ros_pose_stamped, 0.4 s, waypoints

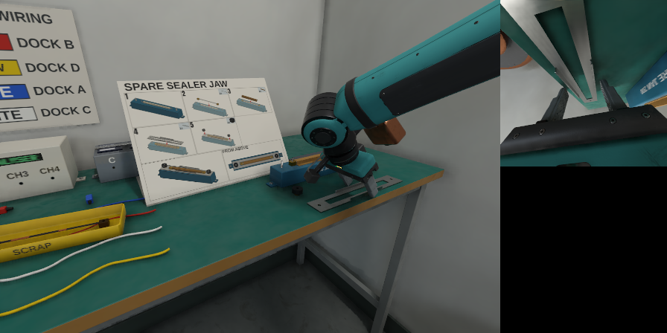R 492 -58 18, -7 -62 -78, 99 -11 0, 60. Camera 230 461 278, 76 -54 -37, -58 -81 -1
pose: {position: {x: 0.4919, y: -0.0577, z: 0.0181}, orientation: {x: 0.703, y: 0.629, z: -0.249, w: 0.221}}
gripper: {position: 0.0604}

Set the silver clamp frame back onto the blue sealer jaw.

pose: {position: {x: 0.4917, y: -0.0579, z: 0.0181}, orientation: {x: 0.703, y: 0.629, z: -0.249, w: 0.221}}
gripper: {position: 0.0141}
